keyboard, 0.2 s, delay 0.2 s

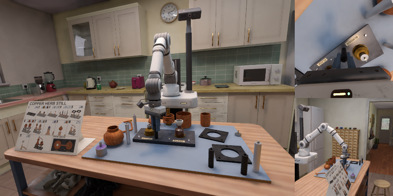R 24 314 729, 0 100 0, -66 0 75, 18. Base. Camera 402, -1 20 98, 100 7 0

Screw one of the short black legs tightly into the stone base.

> e23 x10
